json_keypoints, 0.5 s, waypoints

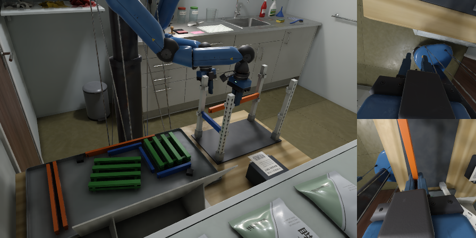R 501 155 175, 0 0 -100, 97 -23 0, 12. L 289 229 114, 25 -4 -97, -27 -96 -3, 29. Base. Camera 977 -754 730, -56 62 -56, 72 69 5
{"right": {"points": [501.2, 156.0, 294.8, 485.7, 159.1, 174.8, 516.4, 151.9, 174.8]}, "left": {"points": [258.8, 233.3, 230.2, 282.3, 205.1, 113.3, 295.8, 252.6, 115.0]}, "base": [0.0, 0.0, 0.000]}

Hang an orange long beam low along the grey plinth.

{"right": {"points": [477.3, 165.3, 288.6, 466.8, 167.9, 168.7, 486.2, 162.2, 168.5]}, "left": {"points": [258.1, 233.2, 230.4, 281.8, 205.1, 113.5, 295.3, 252.6, 115.2]}}
